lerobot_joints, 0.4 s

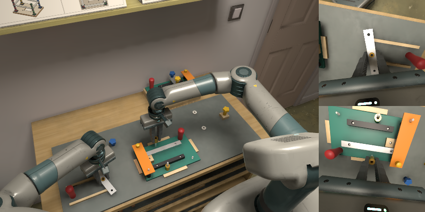R joints 91 12 -98 92 -89 82 -99, 587 30 84, 0 0 -100, 0 100 0, 19. L joints 85 57 -99 118 -99 79 -100, 515 305 36, 0 0 -100, -30 95 0, 27. Torso joints 675. Base. Camera -33 321 1014, 62 -30 -72, -41 -91 3
{"right_j1.pos": 91.1, "right_j2.pos": 11.7, "right_j3.pos": -98.5, "right_j4.pos": 92.4, "right_j5.pos": -89.4, "right_j6.pos": 81.8, "right_j7.pos": -99.2, "right_grip.pos": 15, "left_j1.pos": 85.1, "left_j2.pos": 57.0, "left_j3.pos": -99.2, "left_j4.pos": 118.4, "left_j5.pos": -99.0, "left_j6.pos": 79.4, "left_j7.pos": -99.9, "left_grip.pos": 21, "t1.pos": 675.1, "forward.pos": 0.0, "left.pos": 0.0, "turn_left.pos": 0.0}

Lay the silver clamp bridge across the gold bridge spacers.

{"right_j1.pos": 90.5, "right_j2.pos": 11.6, "right_j3.pos": -98.8, "right_j4.pos": 92.2, "right_j5.pos": -90.0, "right_j6.pos": 81.3, "right_j7.pos": -99.3, "right_grip.pos": 11, "left_j1.pos": 85.0, "left_j2.pos": 56.9, "left_j3.pos": -99.3, "left_j4.pos": 118.2, "left_j5.pos": -99.0, "left_j6.pos": 79.3, "left_j7.pos": -99.9, "left_grip.pos": 16, "t1.pos": 675.1, "forward.pos": 0.1, "left.pos": 0.0, "turn_left.pos": 0.0}
